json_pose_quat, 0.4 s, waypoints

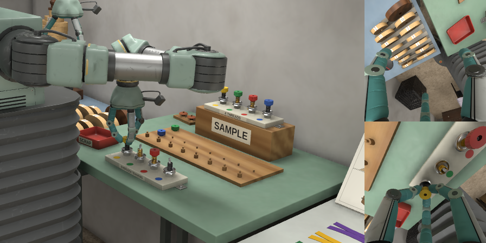R 346 -129 65, 0 0 -100, -99 -13 0, 17, tips 0 -17 146, 16 7 146, -12 10 146. L 382 232 260, 0 0 -100, 0 -100 0, 142, tips 0 82 147, 71 -41 147, -71 -41 147. Base. Camera -494 -1268 559, 64 70 -30, 75 -67 4
{"right": {"position": [0.346, -0.129, 0.065], "rotation": [0.001, 0.751, -0.660, -0.001], "gripper": 0.017, "thumb": [0.000, -0.017, 0.146], "index": [0.016, 0.007, 0.146], "middle": [-0.012, 0.010, 0.146]}, "left": {"position": [0.382, 0.232, 0.260], "rotation": [0.000, 1.000, 0.001, -0.001], "gripper": 0.142, "thumb": [0.000, 0.082, 0.147], "index": [0.071, -0.041, 0.147], "middle": [-0.071, -0.041, 0.147]}, "base": [0.000, 0.000, 0.000]}

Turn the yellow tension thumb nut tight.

{"right": {"position": [0.346, -0.129, 0.067], "rotation": [0.001, 0.586, -0.810, -0.001], "gripper": 0.003, "thumb": [0.000, 0.005, 0.133], "index": [-0.012, -0.005, 0.127], "middle": [0.011, -0.012, 0.127]}, "left": {"position": [0.382, 0.231, 0.260]}}
